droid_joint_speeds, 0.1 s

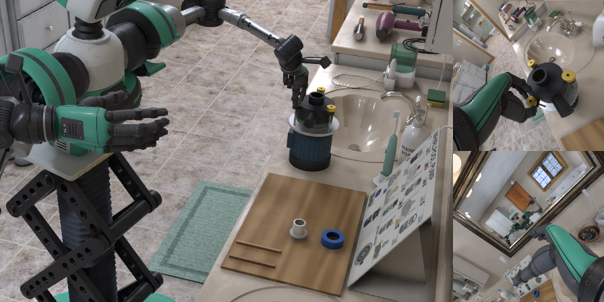R joints 20 51 40 117 -80 68 -112, 426 -334 585, 31 95 -4, 95 -31 6, 96, tips 15 -12 123, 21 106 124, 4 106 125, -13 107 122, -28 104 102. L joints 69 92 -69 115 57 -106 119, 361 518 230, -2 1 -100, 15 -99 -1, 22, tips 15 -28 124, 24 -64 126, 6 -65 125, -10 -40 66, -21 -39 60. Torso joints 286. Base. Camera 1015 -1106 1077, -41 75 -51, 87 50 4

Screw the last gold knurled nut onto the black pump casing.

[0.00, 0.00, 0.01, 0.00, 0.00, 0.00, 0.00, 0.00, 0.000, 0.000, 0.000, 0.000, 0.000, 0.000, 0.000, 0.000, 0.000, 0.000, 0.000, 0.000, 0.000, 0.000, 0.000, -0.08, 0.52, -0.04, 0.39, -0.13, 0.92, -0.98, 0.81, 0.000, 0.017, 0.000, -0.004, -0.020, -0.003, 0.000, 0.000, 0.000, 0.000, 0.000, 0.000, 0.000, 0.000, 0.000, 0.000, 0.000, 0.000, 0.00]
